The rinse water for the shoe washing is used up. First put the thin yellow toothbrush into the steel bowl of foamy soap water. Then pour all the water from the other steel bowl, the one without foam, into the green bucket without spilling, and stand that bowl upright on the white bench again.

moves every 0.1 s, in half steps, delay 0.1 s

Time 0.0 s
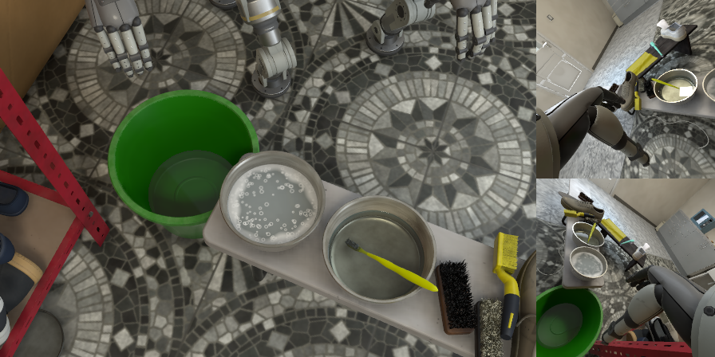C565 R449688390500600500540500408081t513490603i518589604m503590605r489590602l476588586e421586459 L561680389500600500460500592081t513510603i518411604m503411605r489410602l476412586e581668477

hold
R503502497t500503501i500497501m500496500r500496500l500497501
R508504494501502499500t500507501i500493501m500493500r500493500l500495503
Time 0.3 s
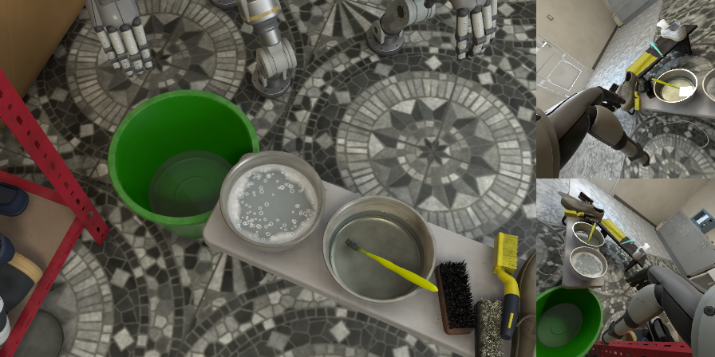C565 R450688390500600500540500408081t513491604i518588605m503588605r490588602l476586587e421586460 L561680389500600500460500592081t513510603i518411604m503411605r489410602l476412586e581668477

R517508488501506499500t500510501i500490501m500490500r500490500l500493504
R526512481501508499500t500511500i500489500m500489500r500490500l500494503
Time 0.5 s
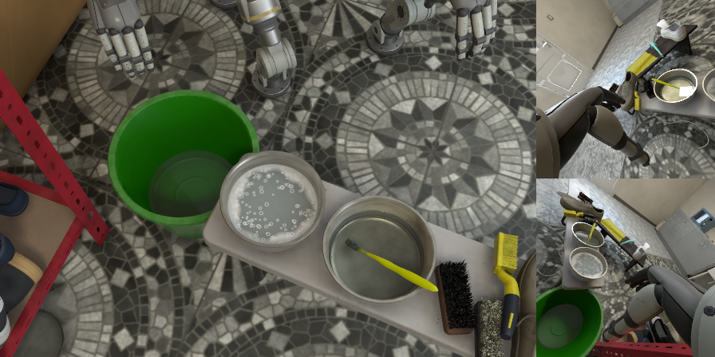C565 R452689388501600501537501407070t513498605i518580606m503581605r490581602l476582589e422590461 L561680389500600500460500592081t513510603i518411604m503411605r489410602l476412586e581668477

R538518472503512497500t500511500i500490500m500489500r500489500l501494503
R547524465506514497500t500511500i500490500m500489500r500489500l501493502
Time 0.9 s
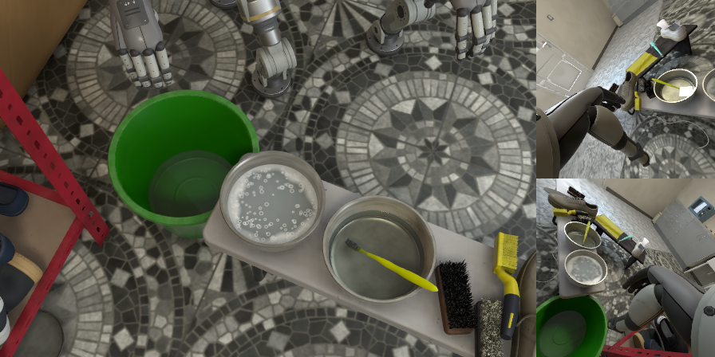C565 R461694381503600504528503404047t513509605i518569606m503569605r490569602l477573592e427610464 L561680389500600500460500592081t513510603i518411604m503411605r489410602l476412586e581668477

R574536443507524493500t501512499i500495500m500497500r500495500
R578538442508524494500t500499500i500499500m500499500r500499500l500504499
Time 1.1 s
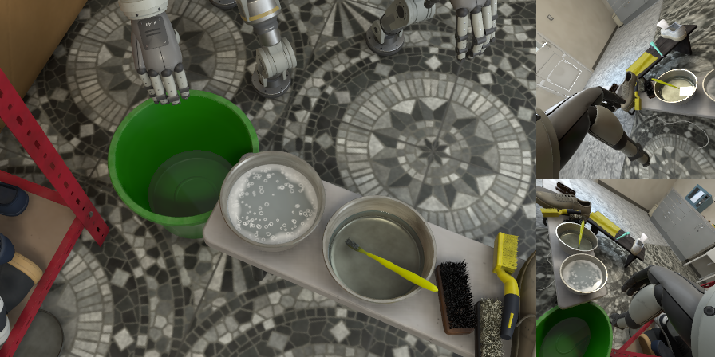C565 R469698375507600506519505402035t513516604i518563606m503564605r490564602l477566593e432624462 L561680389500600500460500592081t513510603i518411604m503411605r489410602l476412586e581668477

R579538440508524494500t500499500i500499500m500498500r500498500l500504499
R578538442507524493500t500502500i500496500m500498500l500499499
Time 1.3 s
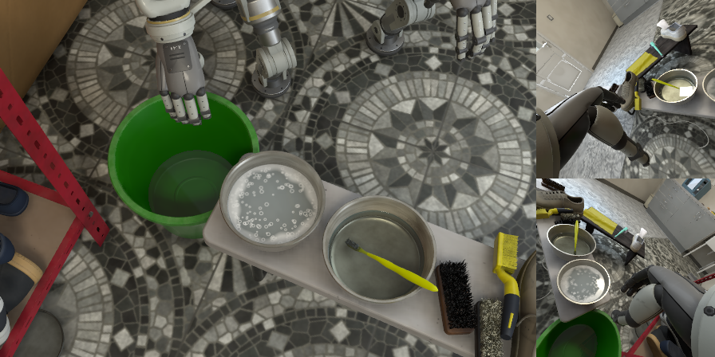C565 R480703367510599509508509401036t513515604i518563606m503564605r490564602l477571592e439636457 L561680389500600500460500592081t513510603i518411604m503411605r489410602l476412586e581668477

R578538442506524494500t501521495i500488497m500494498l500492499
R579538440506524494500t500501500i500499500m500499500l500502500
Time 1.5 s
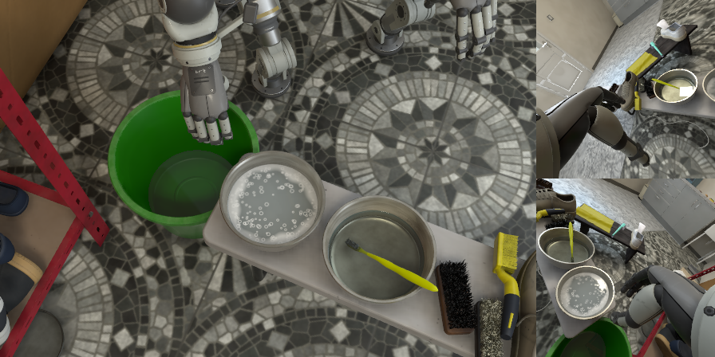C565 R488707361513599510499511401021t513525603i518556604m503561604r490562602l477565592e447646452 L561680389500600500460500592081t513510603i518411604m503411605r489410602l476412586e581668477

R579538440507524493500l500497500
R578538442508524494500t499490502m500501501
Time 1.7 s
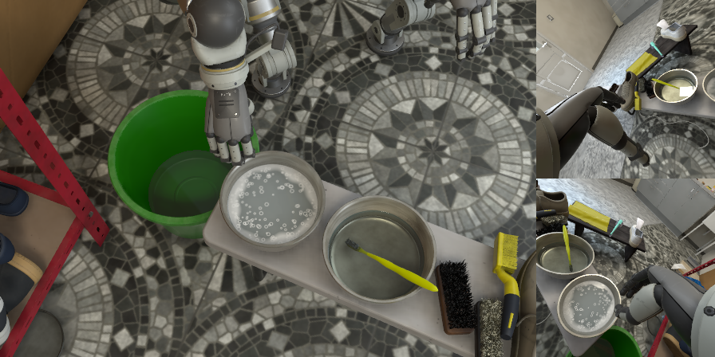C565 R495710356516598512493513401026t513521604i518559605m503561605r490562602l477568592e456655446 L561680388500600500460500592081t513510603i518411604m503411605r489410602l476412586e581668477

R578538442508524494500l500497500
R578538442507524493500i500501500l500499500
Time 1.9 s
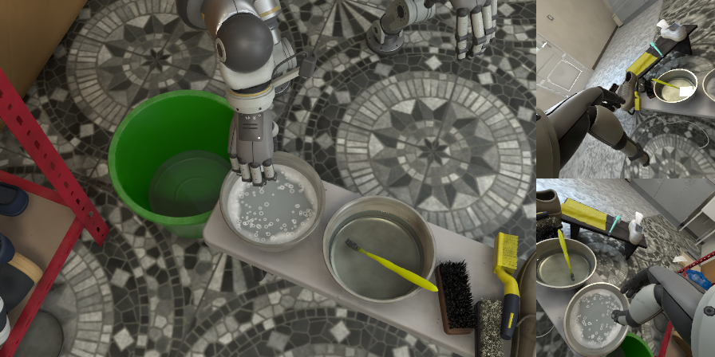C565 R503714350519597513484516403031t513517604i518561606m503562605r490562602l477564592e466661439 L561680389500600500460500592081t513510603i518411604m503411605r489410602l476412586e581668477

R578538442507524493500
R579538443507524496500
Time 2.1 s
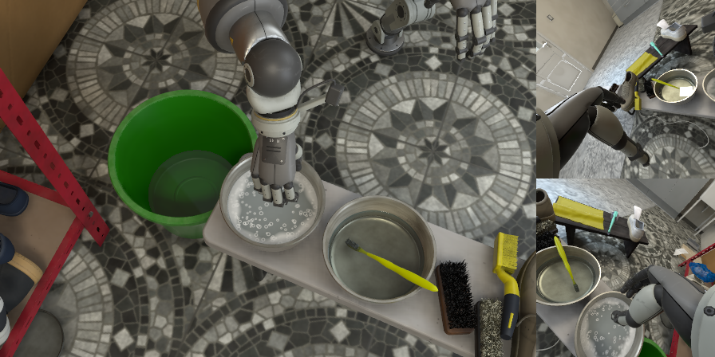C565 R514720342524596514474521406032t513517604i518561605m503562605r490562602l477564592e476665433 L561680389500600500460500592081t513510603i518411604m503411605r489410602l476412586e581668477

R579540443507524496500e578514430
R579540443507524493500e560502422
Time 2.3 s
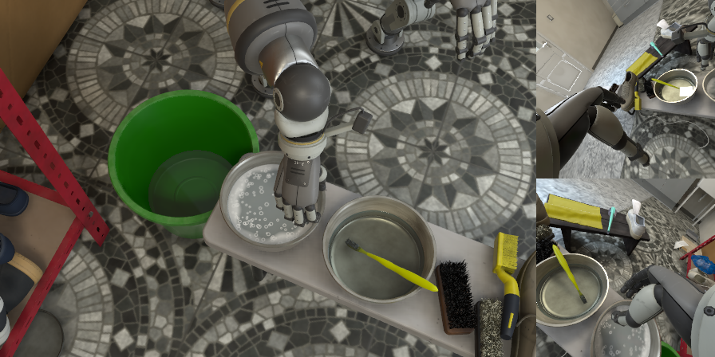C565 R521723338526595515468523408032t513517604i518562605m503562605r490562602l477564592e485667425 L561680389500600500460500592081t513510603i518411604m503411605r489410602l476412586e581668477

R575538442507524493500e549492414
R575536444506524494500e544484410
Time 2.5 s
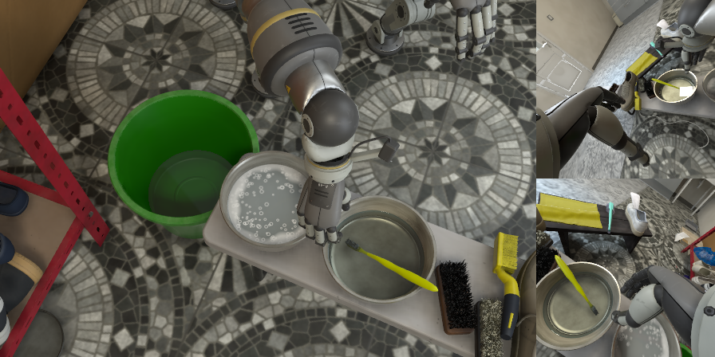C565 R529727331530594515460527412032t513517604i518562605m503562605r490562602l477564592e491666416 L561680389500600500460500592081t513510603i518411604m503411605r489410602l476412586e581668477

R568534449506522494500e540478414
R560530455506520494500e542474421
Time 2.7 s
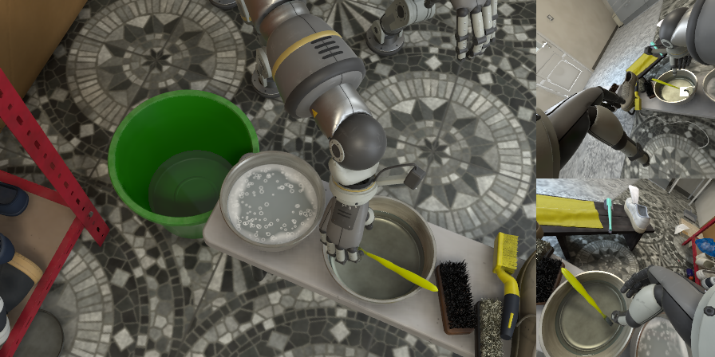C565 R539732324534593514452530417032t513517604i518562605m503562605r490562602l477564592e496664407 L561680389500600500460500592081t513510603i518411604m503411605r489410602l476412586e581668477

R547524462504516496500e544476437
R537518469503512497500e546480455
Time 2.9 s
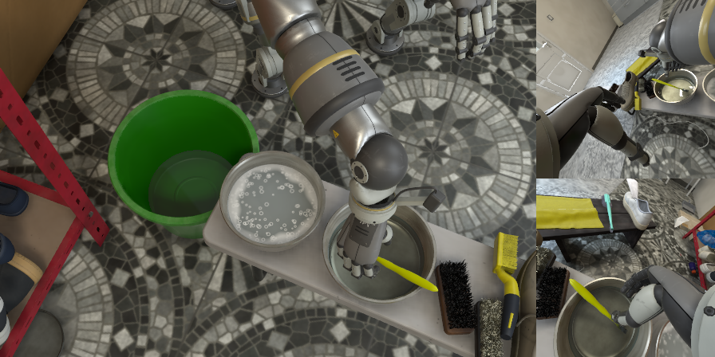C565 R542734321536592514449532420032t513517604i518562605m503562605r490562602l477564592e500661399 L561680388500600500460500592081t513510603i518411604m503411605r489410602l476412586e581668477

R526514481504508498500
R518508490501506499500
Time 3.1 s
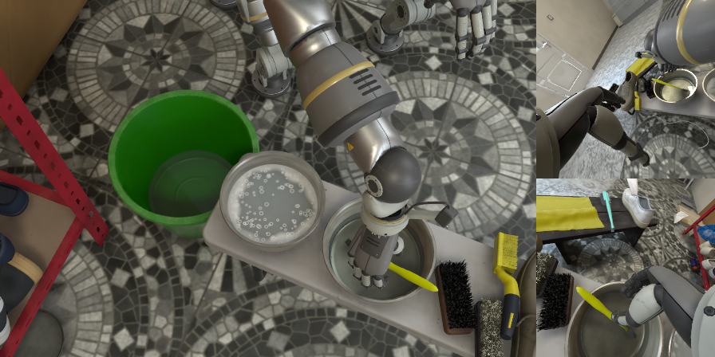C565 R546736319537592514446533423032t513517604i518562605m503562605r490562602l477564592e505659396 L561680389500600500460500592081t513510603i518411604m503411605r489410602l476412586e581668477

R508504494
hold
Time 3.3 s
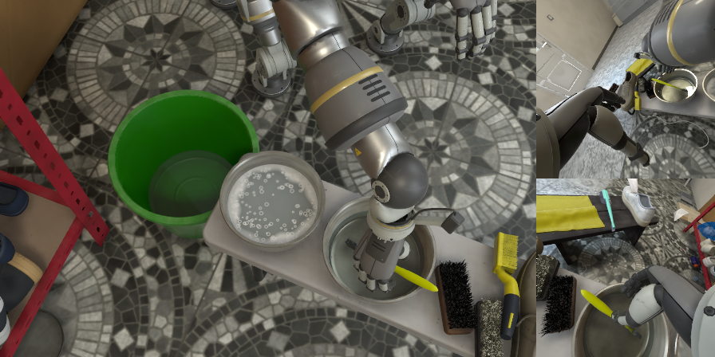C565 R547736318537592513445533423032t513517604i518562605m503562605r490562602l477564592e506658395 L561680389500600500460500592081t513510603i518411604m503411605r489410602l476412586e581668477

R501500499
hold
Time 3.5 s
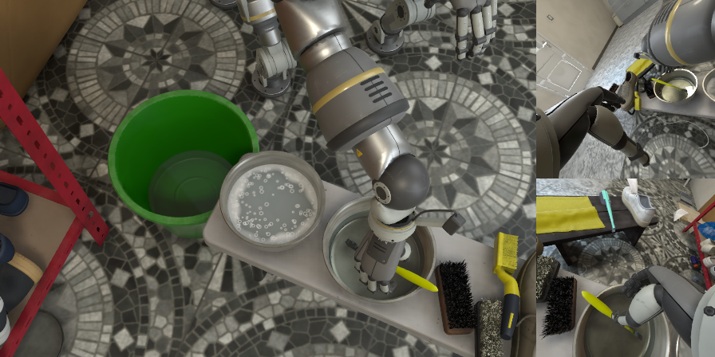C565 R547736318537592513446533423032t513517604i518562605m503562605r490562602l477564592e507658395 L561680389500600500460500592081t513510603i518411604m503411605r489410602l476412586e581668477

hold
R501504501
R504510504
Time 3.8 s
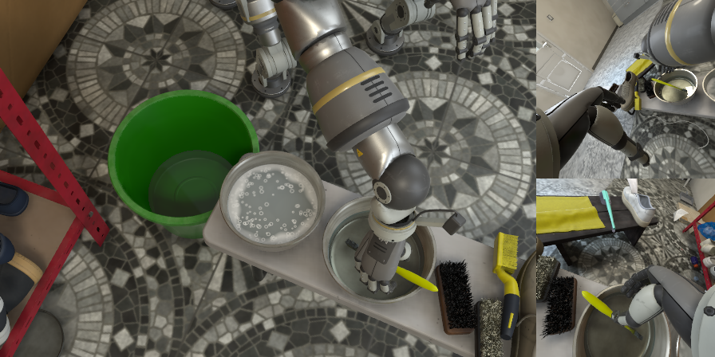C565 R547736318537592513446533423032t513517604i518562605m503562605r490562602l477564592e507658395 L561680389500600500460500592081t513510603i518411604m503411605r489410602l476412586e581668477

R507520507
R512528508501500501500
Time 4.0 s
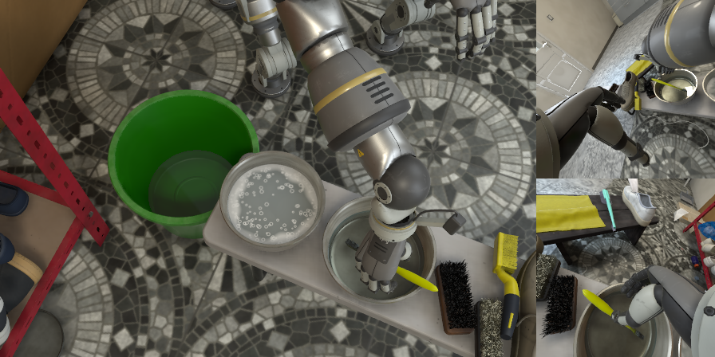C565 R548739319537592513445533423032t513517604i518562605m503562605r490562602l477564592e508658395 L561680389500600500460500592081t513510603i518411604m503411605r489410602l476412586e581668477

R514534508
R513534507
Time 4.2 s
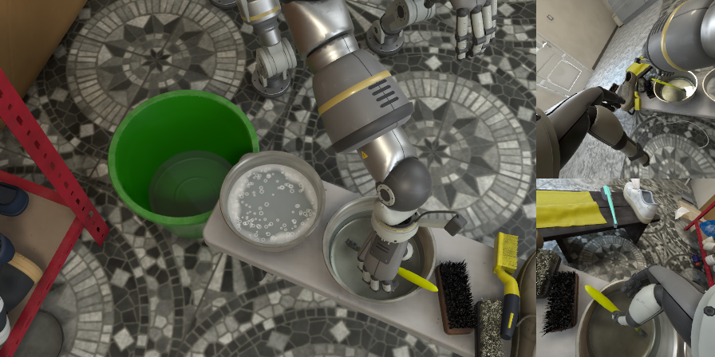C565 R549742319537592514445533423032t513517604i518562605m503562605r490562602l477564592e511657393 L561680389500600500460500592081t513510603i518411604m503411605r489410602l476412586e581668477

R511532505
R509524503
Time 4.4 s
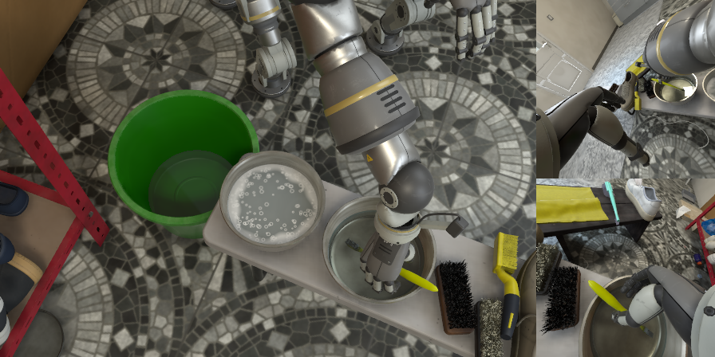C565 R550745320537592514445533423032t513517604i518562605m503562605r490562602l477564592e514655392 L561680389500600500460500592081t513510603i518411604m503411605r489410602l476412586e581668477

R509516503
hold
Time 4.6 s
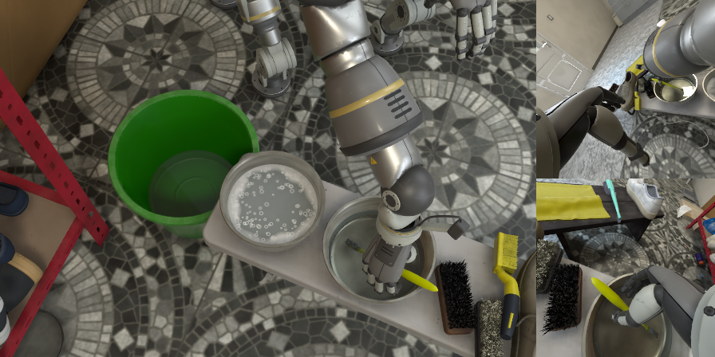C565 R551747321537592514445533423032t513517604i518562605m503562605r490562602l477564592e517654390 L561680389500600500460500592081t513510603i518411604m503411605r489410602l476412586e581668477

R501502499
hold
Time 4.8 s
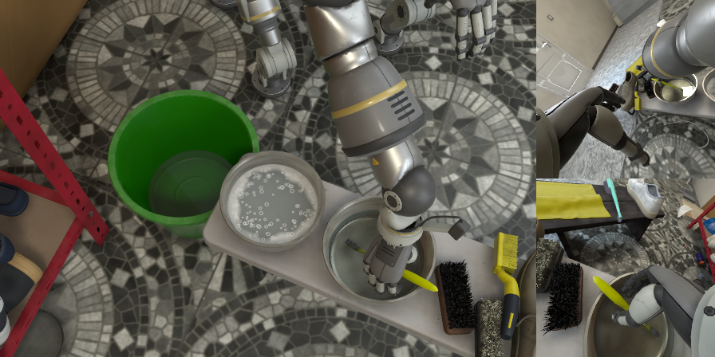C565 R551747320537592513445533423032t513517604i518562605m503562605r490562602l477564592e517654390 L561680389500600500460500592081t513510603i518411604m503411605r489410602l476412586e581668477

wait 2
Rt500504500i500496500m500496500r500496500l500498500
Rt500505500i500494500m500495500r500495500l500496500
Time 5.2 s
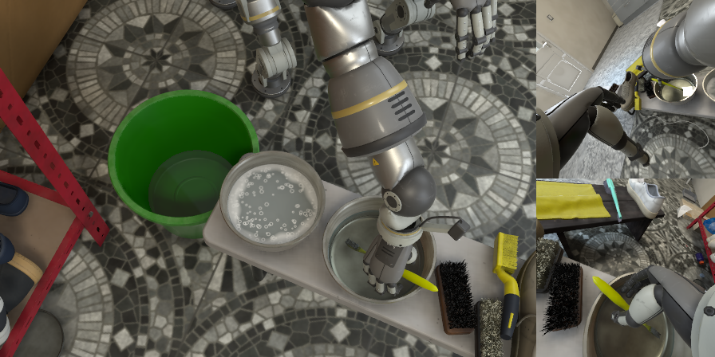C565 R551748320537592514445533423031t513518604i518561605m503561605r490561602l477564592e517653390 L561680389500600500460500592081t513510603i518411604m503411605r489410602l476412586e581668477

Rt500505500m500495500r500495500
Rt500504500i500494500m500495500r500495500l500496500
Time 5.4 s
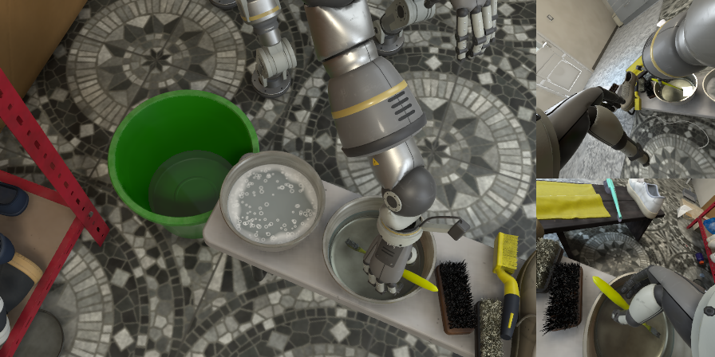C565 R551748320537592514445533423023t513521604i518557606m503557605r490557602l477561592e517654390 L561680389500600500460500592081t513510603i518411604m503411605r489410602l476412586e581668477

Rt500504500i500494500m500495500r500495500l500495500
Rt500504500i500494500m500495500r500495500
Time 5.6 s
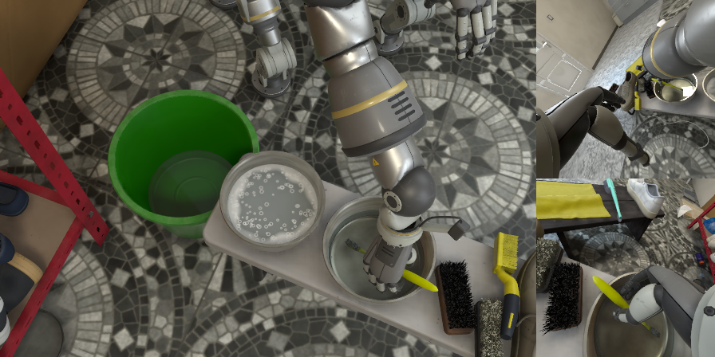C565 R551748320537592514445533423018t513523604i518553606m503554605r490555602l477559592e517654390 L561680389500600500460500592081t513510603i518411604m503411605r489410602l476412586e581668477

Rt500504500i500494500m500495500r500495500l500495500
Rt500504500i500494500m500495500r500495500l500494500
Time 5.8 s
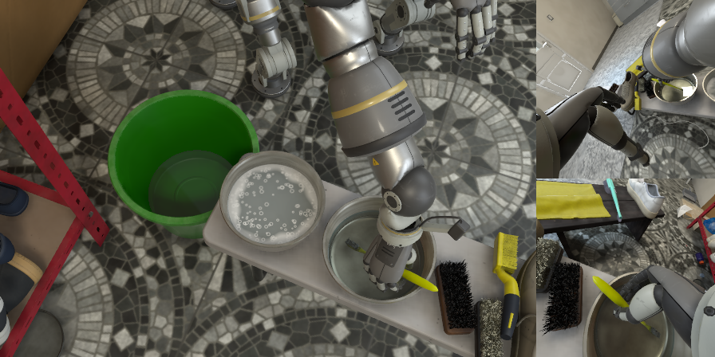C565 R551748320537592514445533423014t513525605i518551606m503552605r490552602l477556592e517654390 L561680389500600500460500592081t513510603i518411604m503411605r489410602l476412586e581668477

Rt500504500i500494500m500495500r500495500l500494500
Rt500500499i500497500m500494500r500494500l500494500
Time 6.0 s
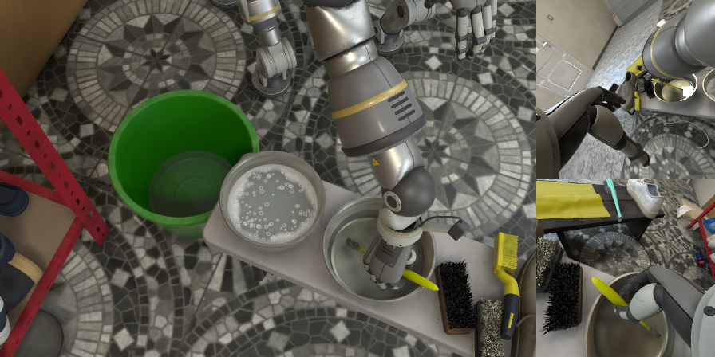C565 R551747320537592514445533423010t513526605i518548606m503549606r490549602l477552592e517654390 L561680389500600500460500592081t513510603i518411604m503411605r489410602l476412586e581668477

Rt500503499i500497499m500499499r500493500l500493500
Rt501509498i500495498m500499499l500493500
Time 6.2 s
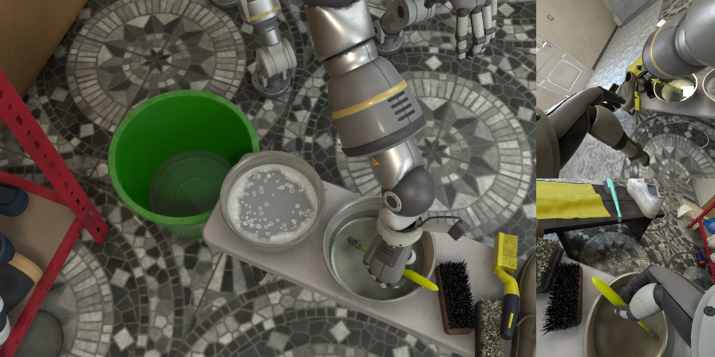C565 R551747320537592514445533423009t513525605i518547606m503547606r490546603l477549592e517654390 L561680389500600500460500592081t513510603i518411604m503411605r489410602l476412586e581668477

Rt501515496i499494497
Ri499493497m500498499
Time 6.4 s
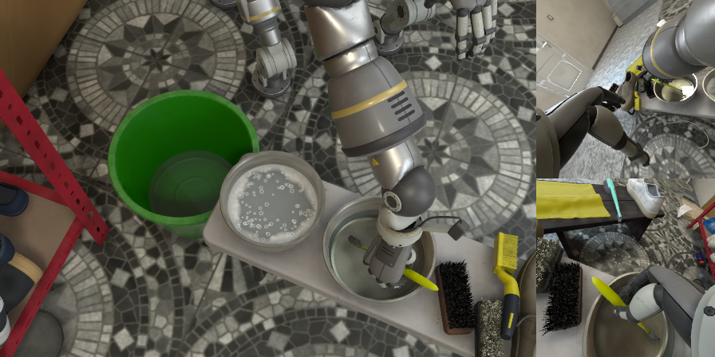C565 R551748320537592514445533423008t513527605i518547606m503548605r489543603l476544592e517654390 L561680389500600500460500592081t513510603i518411604m503411605r489410602l476412586e581668477

Rt501514496i499491497m500497499r500497499l500498500
Rt500513496
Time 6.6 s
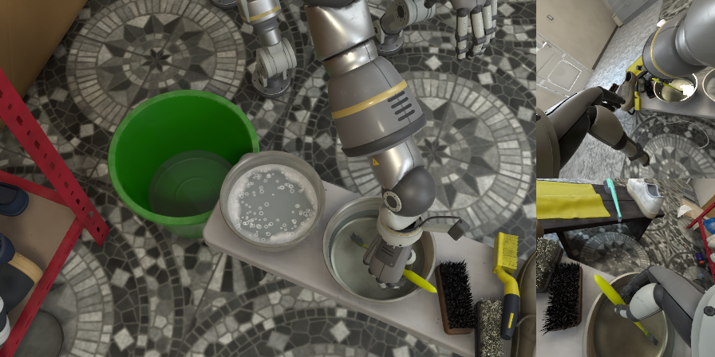C565 R551748320537592514445533423007t513528604i517547606m503548605r489543603l477543592e517654390 L561680389500600500460500592081t513510603i518411604m503411605r489410602l476412586e581668477

hold
Rr501497499
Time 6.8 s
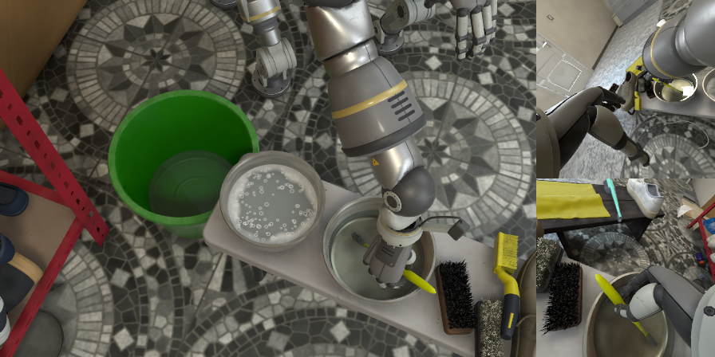C565 R551747320537592514445533423007t513528605i518547606m503548605r489542603l476542592e517654390 L561680389500600500460500592081t513510603i518411604m503411605r489410602l476412586e581668477

hold
R500496500
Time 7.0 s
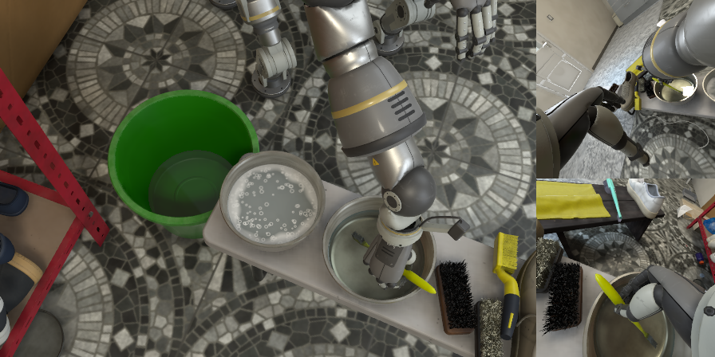C565 R551747320537592514445533423007t513527605i518547606m503547605r489542603l476542592e517654390 L561680389500600500460500592081t513510603i518411604m503411605r489410602l476412586e581668477

R500490500
R499478501
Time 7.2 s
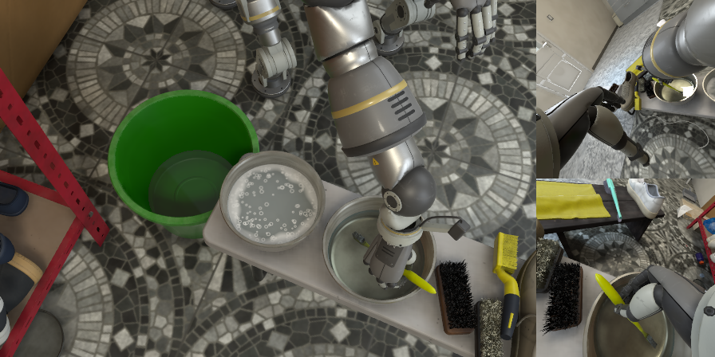C565 R551747321537592514445533423007t513527605i518547606m503547606r489542603l476542592e516654391 L561680389500600500460500592081t513510603i518411604m503411605r489410602l476412586e581668477

R497462500
R490446504499504501500
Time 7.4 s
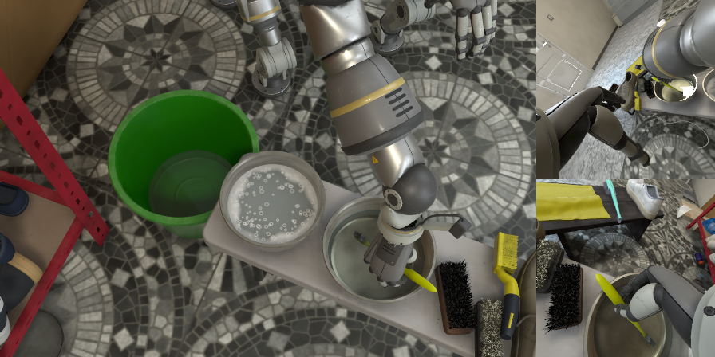C565 R551743321537592513445533423007t513527605i518547606m503547606r489542603l476542592e513657394 L561680389500600500460500592081t513510603i518411604m503411605r489410602l476412586e581668477

R479434510497510503500
R464434518497516506500e440522537
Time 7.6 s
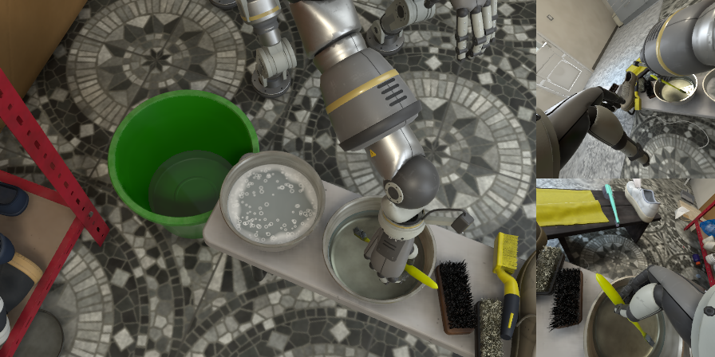C565 R549736322536593511442532425007t513527605i518547606m503547606r489542603l476542592e508660398 L561680389500600500460500592081t513510603i518411604m503411605r489410602l476412586e581668477

R451442522496522507500e433514530
R440458528495526509500e440514534
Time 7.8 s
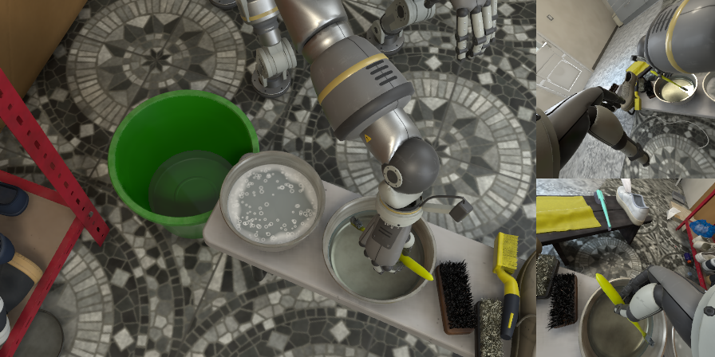C565 R544729324534594507436529429007t513527605i518547606m503547606r490542603l476542592e500662402 L561680388500600500460500592081t513510603i518411604m503411605r489410602l476412586e581668477

R434472534495530511500e457516545
R427484536493532513500e473518552
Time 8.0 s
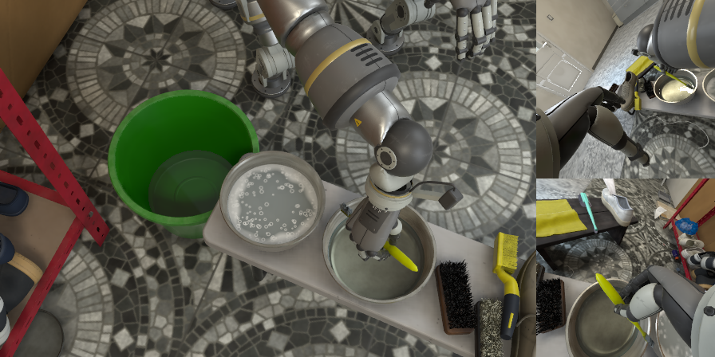C565 R538726326532595503429526434007t513527605i518547606m503547606r490542603l476542592e495663407 L561680389500600500460500592081t513510603i518411604m503411605r489410602l476412586e581668477

R424492536492534514500e477514550
R424500536493534513500
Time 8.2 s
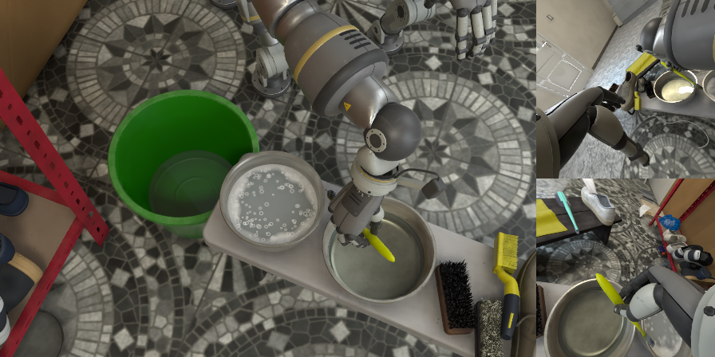C565 R528725331526596495418519445007t513527605i518547606m503547606r490542603l476542592e493665412 L561680389500600500460500592081t513510603i518411604m503411605r489410602l476412586e581668477

R426502534493534513500
R426504534493534513500
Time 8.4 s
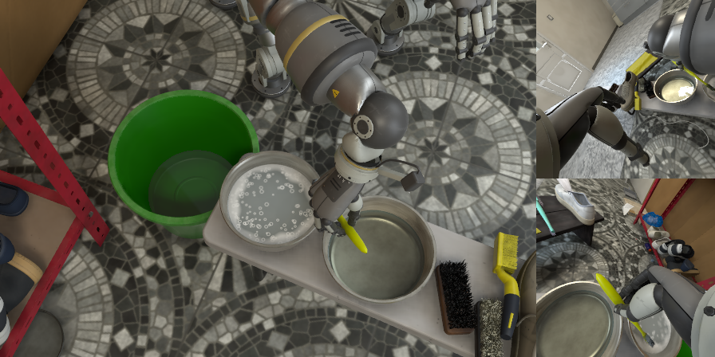C565 R522725334522597491413515453007t513527605i518547606m503547606r490542603l476542592e490666417 L561680388500600500460500592081t513510603i518411604m503411605r489410602l476412586e581668477

R429506534493534513500
R436510530492530512500
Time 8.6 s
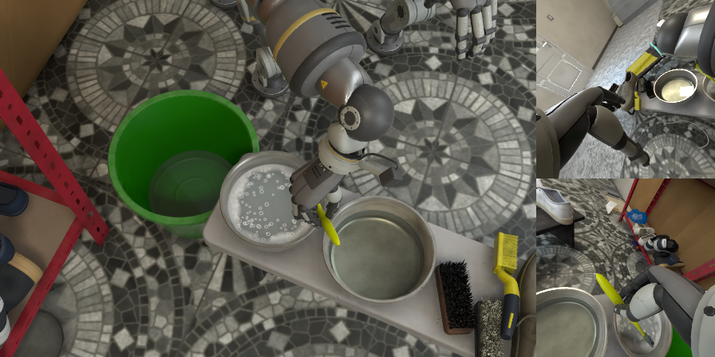C565 R514725337516598486407510464007t513527605i518547606m503547606r490542603l476542592e488666421 L561680389500600500460500592081t513510603i518411604m503411605r489410602l476412586e581668477

R445510525493524510500
R461508518496518507500
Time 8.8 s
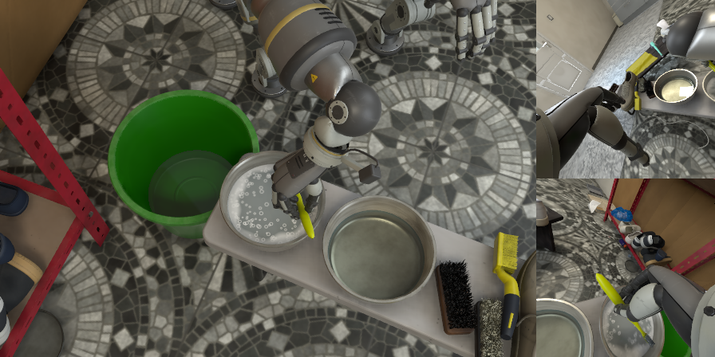C565 R507726340510598481404505474007t513527605i518547606m503547606r490542603l476542592e487667424 L561680389500600500460500592081t513510603i518411604m503411605r489410602l476412586e581668477

R476506510499512504500t499513496
R487504507500506503500e494500500
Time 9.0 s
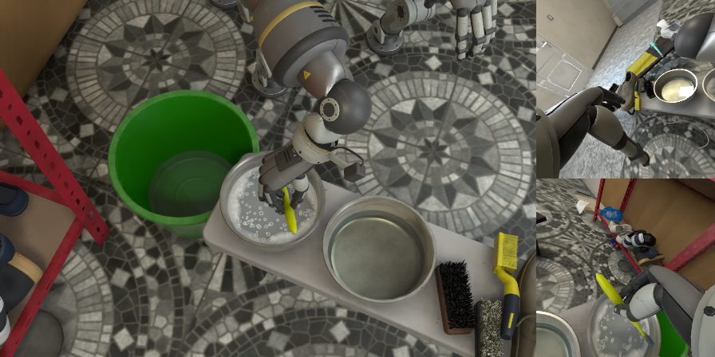C565 R503727342507598479402503480007t513527605i518547606m503547606r490542603l476542592e487667425 L561680389500600500460500592081t513510603i518411604m503411605r489410602l476412586e581668477

Re493498499
R499502501
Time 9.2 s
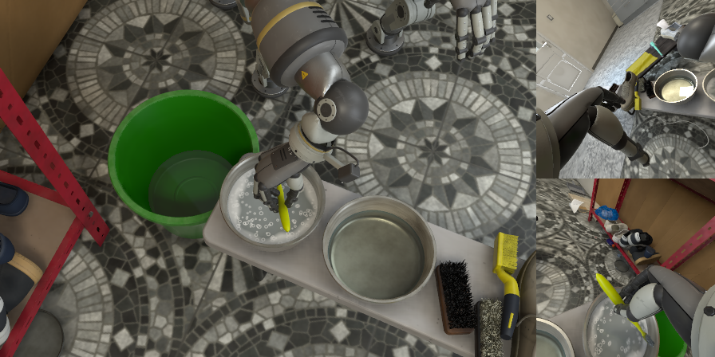C565 R502727342506598479402502482007t513527605i518547606m503547606r490542603l476542592e486667425 L561680389500600500460500592081t513510603i518411604m503411605r489410602l476412586e581668477

hold
hold
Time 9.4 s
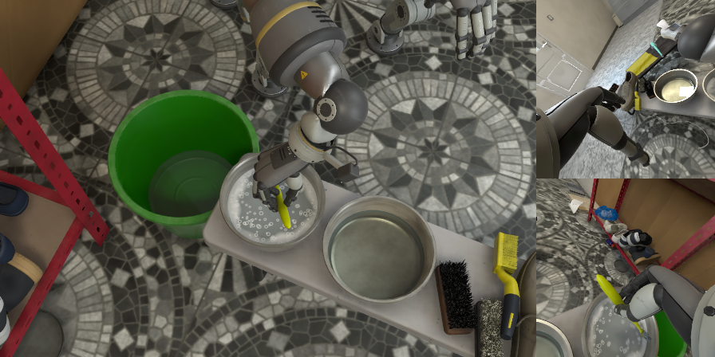C565 R502728343506598479402502482007t512528605i518547606m503548606r490540602l476542592e486667425 L561680389500600500460500592081t513510603i518411604m503411605r489410602l476412586e581668477

hold
R499504499504500501500
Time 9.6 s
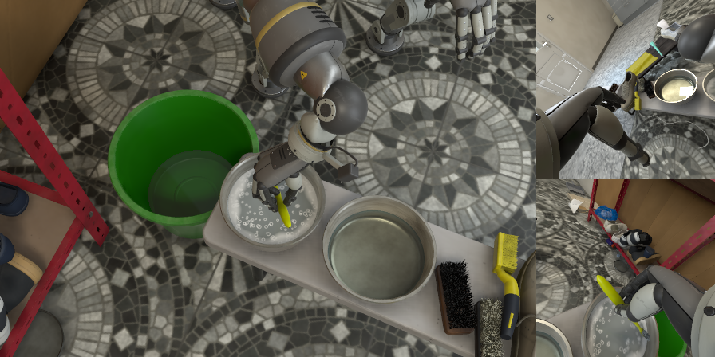C565 R502728343506598479402502482007t512528605i518547606m503548606r490540602l476542592e486667425 L561680389500600500460500592081t513510603i518411604m503411605r489410602l476412586e581668477

R500512497509498503500
R500524497516496504500
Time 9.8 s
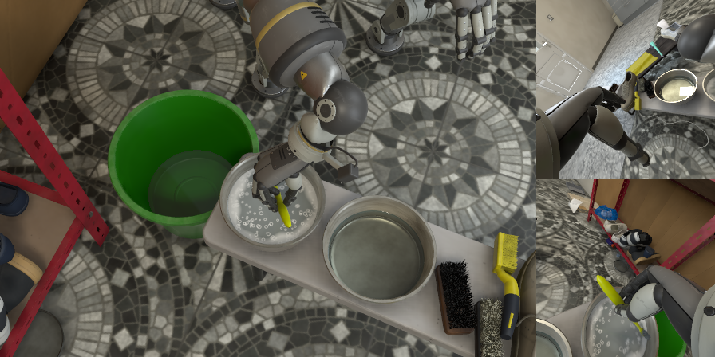C565 R502728342505598481402502481007t512528605i518547606m503548606r490540602l476542592e487667423 L561680389500600500460500592081t513510603i518411604m503411605r489410602l476412586e581668477

R500532497521496507500
R498540496519496507500t501513496m501496498r500501500
